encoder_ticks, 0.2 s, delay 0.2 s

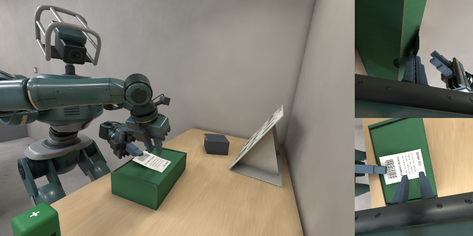R joints 99 25 -92 68 -62 80 -54, 555 -60 148, -6 43 -90, 99 12 -1, 22. L joints 64 16 -93 121 -16 -97 -2, 465 -29 94, 97 -14 -20, 20 -2 98, 0. Torso joints 284. Base. Camera 830 -447 360, -45 86 -22, 88 47 6
3178,2330,1004,2823,1343,2957,1434,22,2776,2229,984,3422,1869,945,2029,0,284,0,0,2048

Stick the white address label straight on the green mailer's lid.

3178,2330,1004,2823,1343,2957,1434,22,2773,2234,983,3421,1872,952,2030,0,284,0,0,2048
